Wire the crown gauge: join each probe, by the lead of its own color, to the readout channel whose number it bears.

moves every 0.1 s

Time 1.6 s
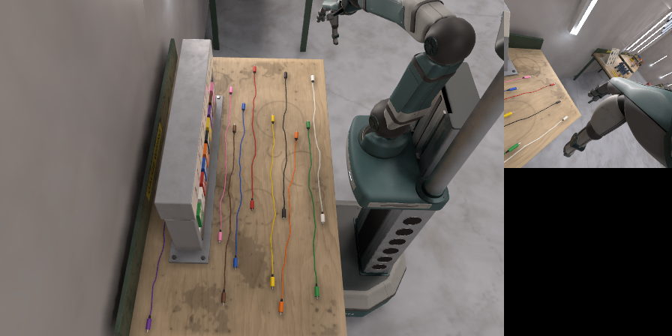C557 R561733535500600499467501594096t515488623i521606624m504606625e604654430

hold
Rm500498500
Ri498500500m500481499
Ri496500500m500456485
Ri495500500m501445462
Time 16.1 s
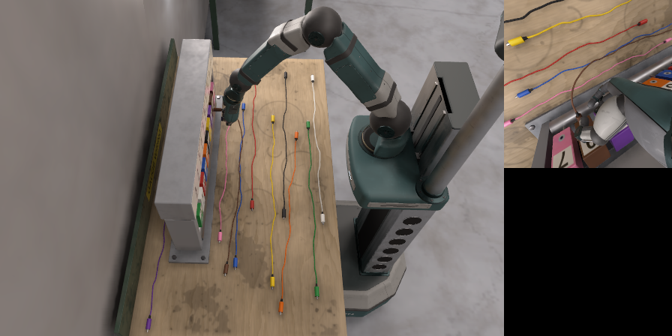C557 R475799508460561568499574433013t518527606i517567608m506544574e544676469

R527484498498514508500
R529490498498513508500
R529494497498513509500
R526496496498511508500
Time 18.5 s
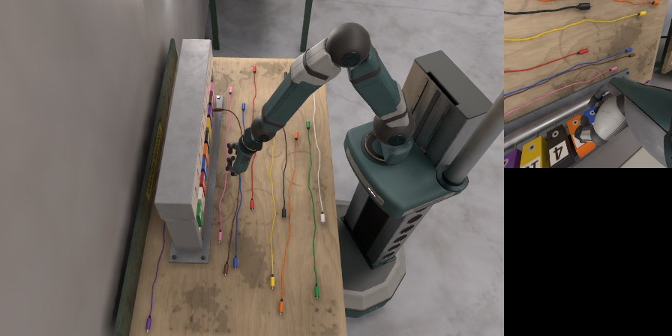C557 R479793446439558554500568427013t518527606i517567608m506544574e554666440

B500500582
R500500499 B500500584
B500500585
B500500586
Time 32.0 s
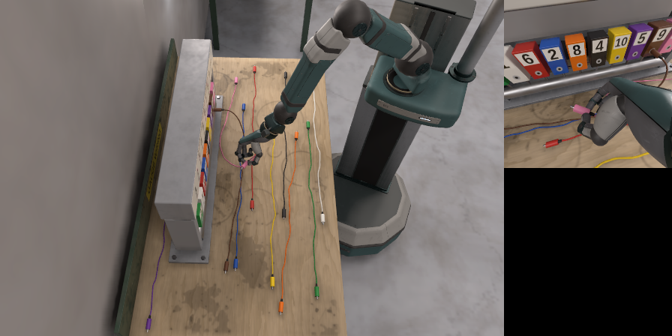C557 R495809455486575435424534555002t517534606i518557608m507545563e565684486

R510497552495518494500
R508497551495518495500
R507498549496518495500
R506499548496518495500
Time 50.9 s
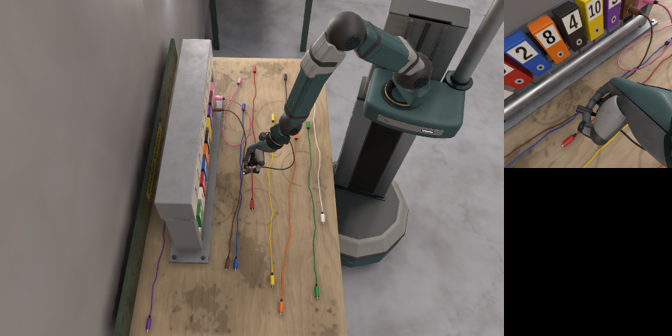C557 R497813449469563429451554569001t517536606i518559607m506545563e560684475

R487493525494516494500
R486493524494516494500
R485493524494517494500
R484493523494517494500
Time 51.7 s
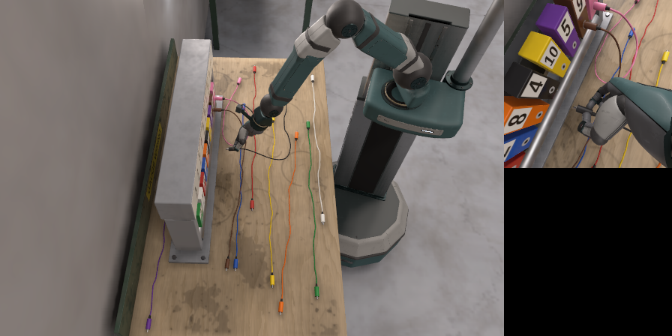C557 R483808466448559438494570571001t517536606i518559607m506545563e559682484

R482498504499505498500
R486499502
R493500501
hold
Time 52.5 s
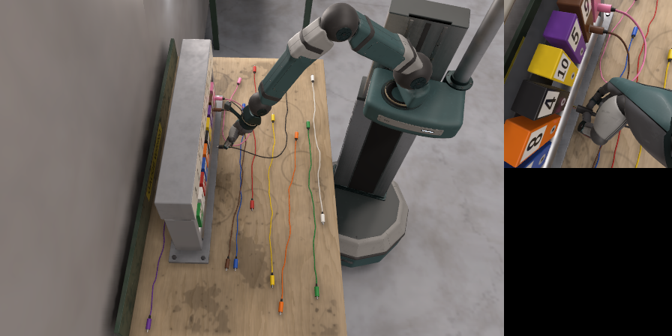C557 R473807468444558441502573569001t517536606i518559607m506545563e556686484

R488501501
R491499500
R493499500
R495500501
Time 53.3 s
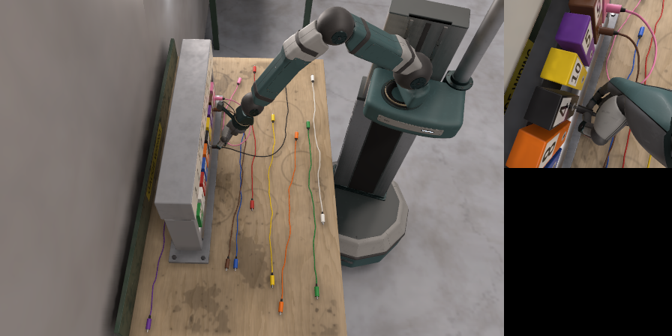C557 R468808469444558441503573569001t517536605i518559607m506545563e554689485

hold
hold
R496497499501500497500t504515491i503485491
R493496499501499493500t504520488i504481488
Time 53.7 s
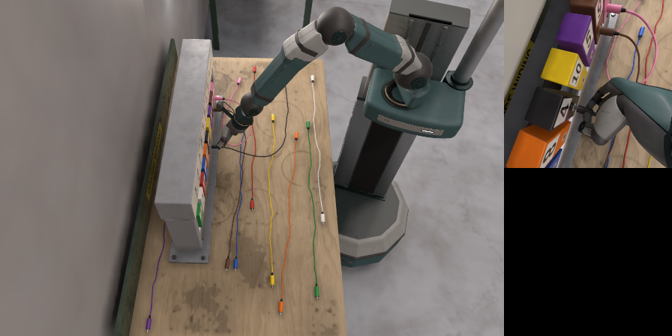C557 R468808469445559441504572569001t517536605i518559607m506545563e554689485

R490496499i504481487
R490497499t504520488i504480487
R490497498500500500500t505520488
R490497498
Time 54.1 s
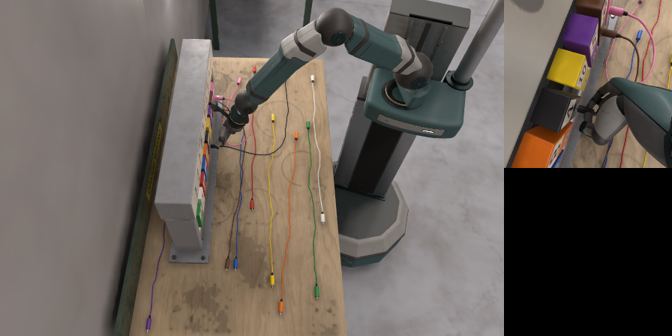C557 R466807469448562442508571570000t516537605i518560608m506545563e554690485

R491498498
R492498498
R491498499
hold
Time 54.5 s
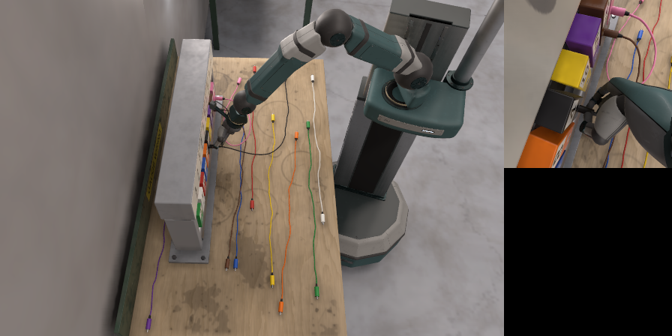C557 R466807468448563442508571570000t515537605i518560608m506545563e553690485

R491497499
R490497499
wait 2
R497498499
R502500499500500500500
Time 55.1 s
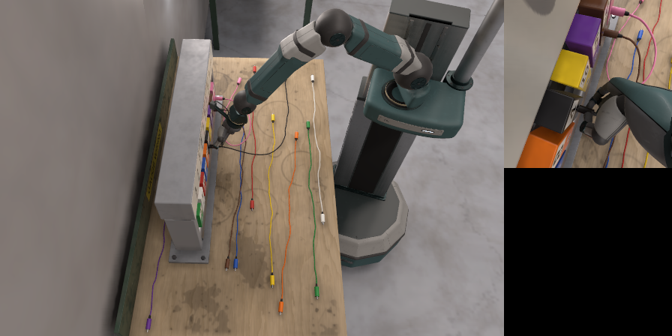C557 R466807468448562442508572569000t515537605i518560608m506545563e553690485

R502500499
R502500499
Rt503517490i503482489m500500499
Rt503513492i503486491m500501498
Rt502510495i502489494m500500499
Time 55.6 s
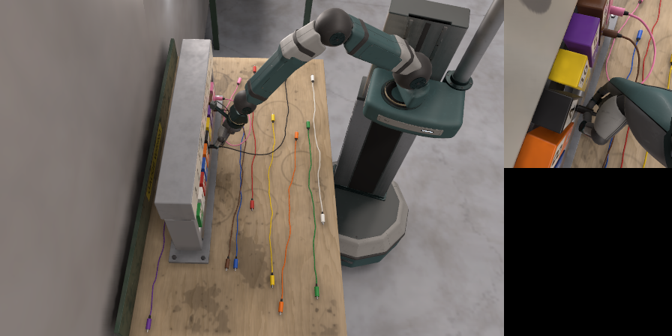C557 R466807468448563442508571569001t516537606i518559608m506545562e554690485

R500500500t501504498i501496498m500500501
Rt500499500i501501500
Rt500497501i500503500
Rt500495501i500505500
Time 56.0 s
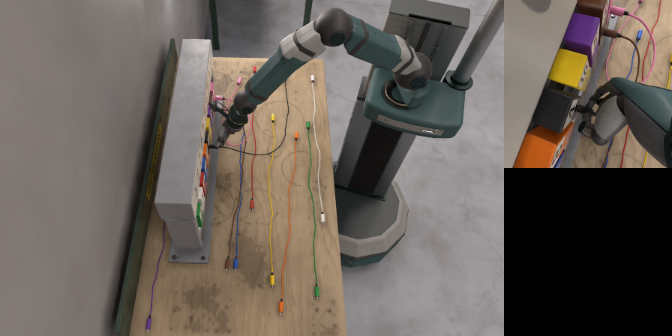C557 R466807468448563442508571569003t516535606i519561608m506545563e554690485

R500499500t500491501i499507500m500499505
R501499501m500500506
R503496504500501500500t501496500i499502500m500500506
R506493507m500500506
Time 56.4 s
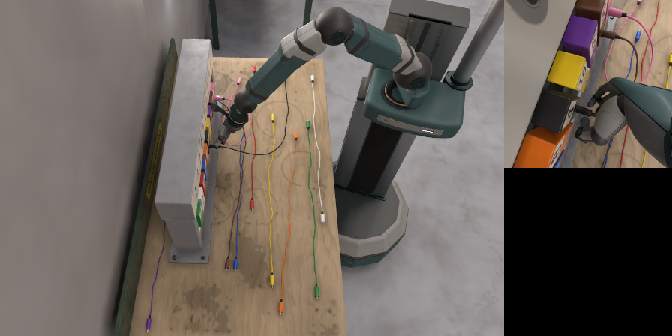C557 R467806469448563442509571569014t517527607i518567608m506545569e554689485

R510489509500500501500m500499505
R514487510501498502500
R519485506503493504500
R523486499505487505500t500499500i500501500m500500501
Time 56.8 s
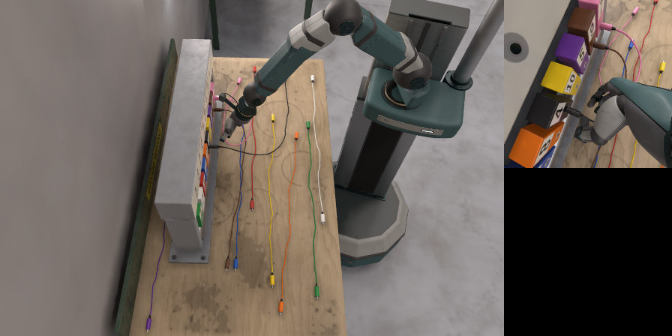C557 R474800472449562441501570572013t517527607i518567608m506544574e559682487

R524490491506483506500
R523494485507482506500
R521497482506482506500
R519499481506483506500
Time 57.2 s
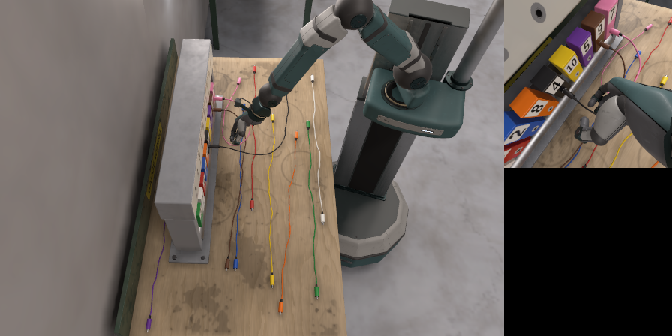C557 R483798467458564435479562575014t517526607i518568608m506544574e565677486

R518500480506483507500
R517502479506483507500
R516503479507483506500
R516504478507483506500
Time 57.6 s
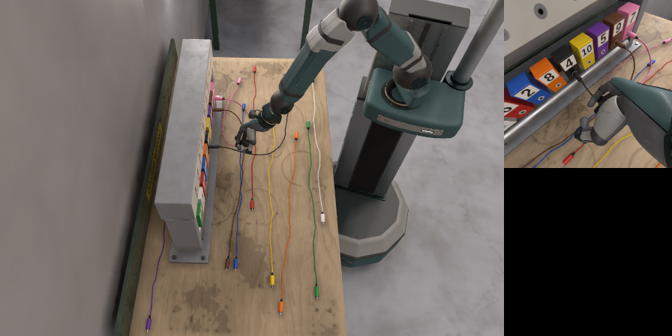C557 R491799458470567432452550572015t517526607i518568608m506544574e567675482

R515506478507483507500
R514507478507484507500
R513508479507484507500
R513510478507484507500
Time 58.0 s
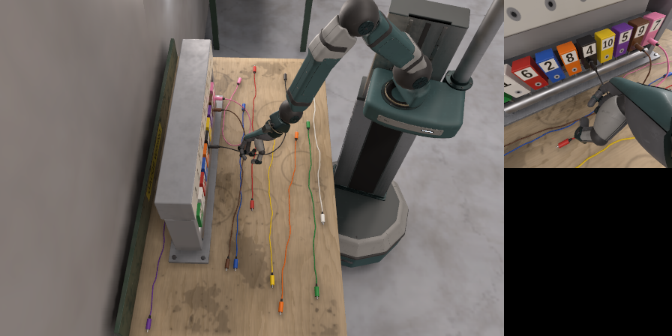C557 R497802450479571433431537562015t517526607i518568608m506544574e567676478

R513512479507484507500
R511514479507484508500
R510516480507484508500
R509518481508484508500
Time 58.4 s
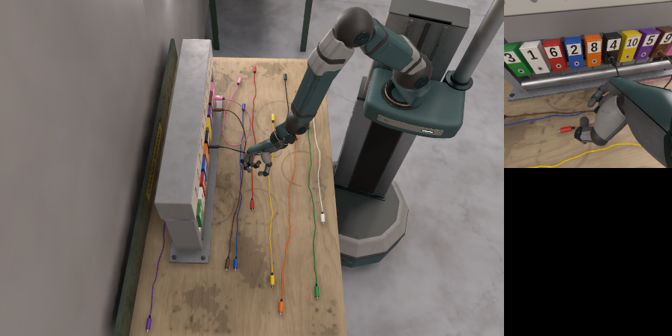C557 R501808442485576437416524549015t517526607i518568608m506544574e564680473

R507521483508485509500
R506522484508486509500
R504521487507488508500
R503519489506490507500
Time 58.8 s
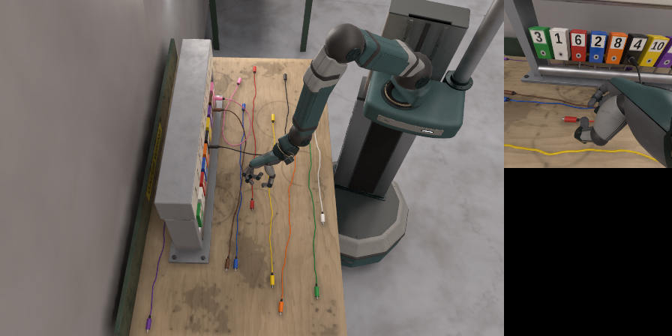C557 R504818436488582444405507530015t517526607i518568608m506544574e559688468

R502515493505492506500
R501510495503494504500
R500506496502497502500
R500505498501498501500
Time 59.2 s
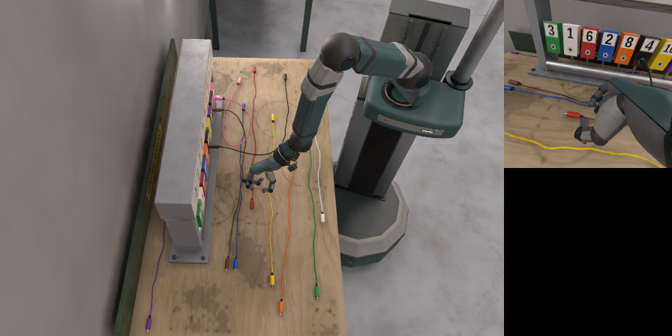C557 R504822434488584447403501523015t517526607i518568608m506544574e556693465

R500502499501499501500
hold
R501500500
hold
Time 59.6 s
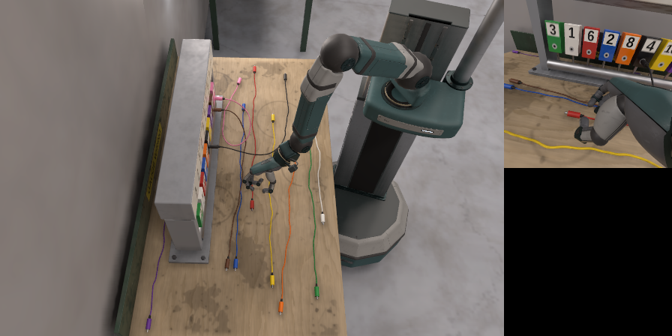C557 R505823434488584447402500522015t517526607i518568608m506544574e556694465

R499502498500500500500
R490510490500499500500
R483520483501497500500
R485524486
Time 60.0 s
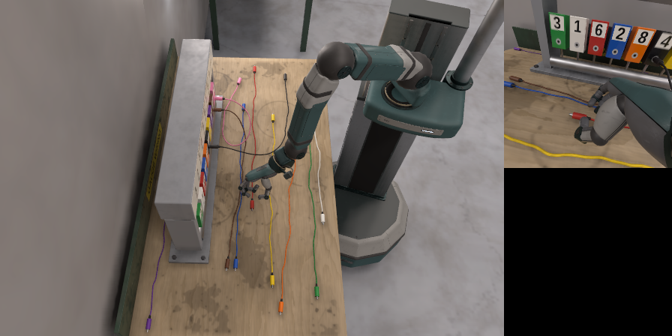C557 R500828429489584447402500520015t517526607i518568608m506544574e554699463

R492522493t500505500i500494500
R497516498500500500500
R499511499i500494500
R500507500i501494500
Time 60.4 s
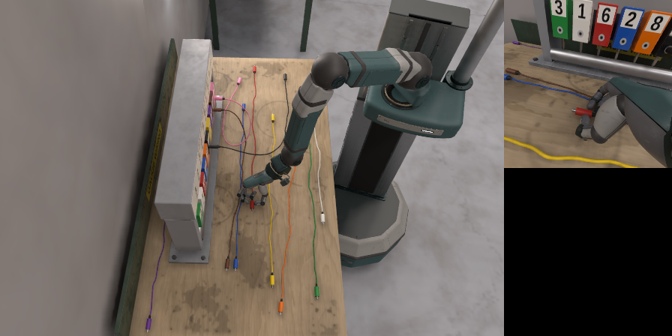C557 R499835428490585448402500519007t517531607i518562609m506544574e551706461

Rt500501500i501494500
R500501501t500502500i501494500
Ri500499499
R500502500t500501499i500498498
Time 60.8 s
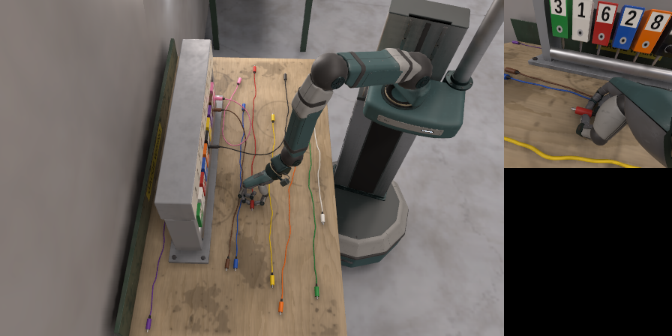C557 R499835428490584448402500519004t518532607i518558609m506544574e551707461

Rt500503498i500496497m500500497
Rt500505497i501493497
Ri501494497m500500497
Rt500505497i501493497m500500497
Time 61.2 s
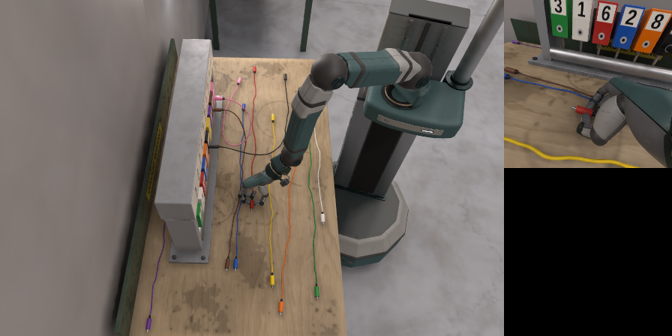C557 R499835428490584448402500519002t518533606i518557608m506544571e551707461

Rm500500497
Rt500506497i501492497m500500497
R501497500t500509495i502489494m500500497
R501493500t500510495m500500497
R500489499t500509496i502489495m500500497
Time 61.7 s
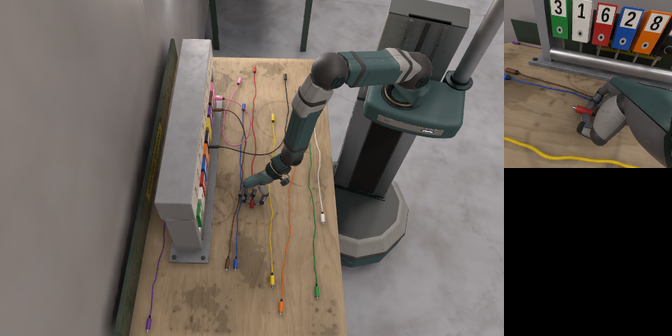C557 R499834428490585448402500519002t518534606i518557608m506544566e551706461

R500487499499501499500t500505497i501493497m500500497
R501488498496504496500t500504498i501494498
R502489496494507493500m500501498
R502488492492509491500
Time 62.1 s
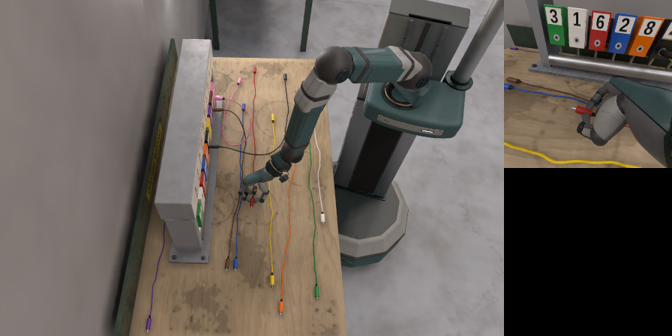C557 R499829427491582444403506525002t518534607i518557609m506544563e554701462

R501487489491511490500
R500486488490512490500
R499485488490512490500
R498485489491512489500
